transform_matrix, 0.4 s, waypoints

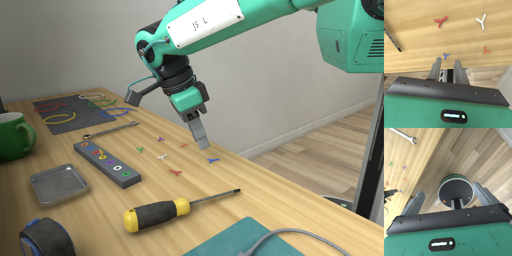R 577 26 309, 0 0 -100, 0 -100 0, 110. L 487 384 54, -29 -13 -95, 42 -91 0, 30. Camera 417 891 286, 16 -91 -37, -99 -16 -4
right matrix: 1.000 0.000 -0.002 0.577 0.000 -1.000 -0.002 0.026 -0.002 0.002 -1.000 0.309; gripper: 0.110
left matrix: 0.861 0.416 -0.293 0.487 0.394 -0.909 -0.134 0.384 -0.322 0.000 -0.947 0.054; gripper: 0.030

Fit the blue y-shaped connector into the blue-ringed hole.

right matrix: 1.000 -0.001 -0.002 0.577 -0.001 -1.000 -0.002 0.025 -0.002 0.002 -1.000 0.309
left matrix: 0.868 0.341 -0.362 0.466 0.316 -0.940 -0.126 0.380 -0.383 -0.005 -0.924 0.031
